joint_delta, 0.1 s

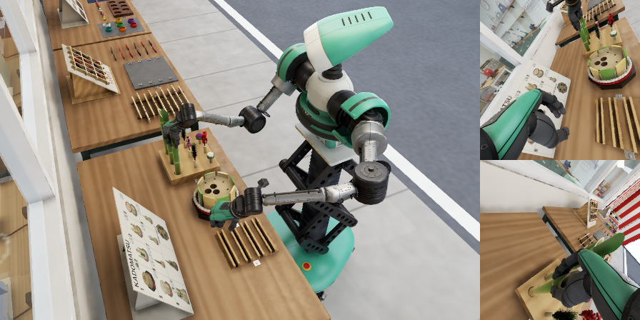R joints 45 -2 -9 81 147 107 -121, 592 -243 210, 0 0 -100, 43 -90 0, 14, tips 16 29 124, 24 53 124, 7 64 125, -10 41 57, -21 40 51. L joints 102 60 -104 84 118 -52 -41, 563 263 242, 1 -1 -100, -58 81 -1, 24, tips 15 -27 124, 24 -66 126, 7 -66 125, -10 -40 66, -22 -40 59. Torso joints 297. Base. Camera 836 993 1241, -30 -67 -67, -91 41 0

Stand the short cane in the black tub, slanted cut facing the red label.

R545497503507492544467486t499515495i498495498m499489496r500500499l501500500 L500500500500500500500499t500501500m500500500r500500500l500500500 B500500500
